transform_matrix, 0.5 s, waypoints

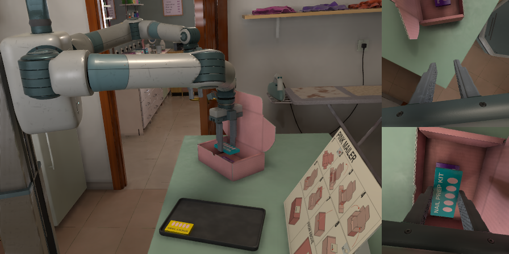R 661 -4 87, 0 0 -100, 96 29 0, 50. L 607 227 250, 3 -10 -99, -96 -28 0, 36. Base. Camera 228 -1166 610, 23 92 -33, 96 -26 -6
right matrix: -0.286 0.958 -0.004 0.661 0.958 0.286 0.005 -0.004 0.006 -0.003 -1.000 0.087; gripper: 0.050
left matrix: 0.280 -0.960 0.027 0.607 -0.955 -0.281 -0.099 0.227 0.103 0.001 -0.995 0.250; gripper: 0.036
base: 0.000 0.000 0.000

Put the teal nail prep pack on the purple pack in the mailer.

right matrix: -0.288 0.958 0.004 0.660 0.958 0.288 0.007 -0.005 0.006 0.006 -1.000 0.032
left matrix: 0.280 -0.960 0.026 0.607 -0.955 -0.281 -0.093 0.226 0.097 0.002 -0.995 0.250
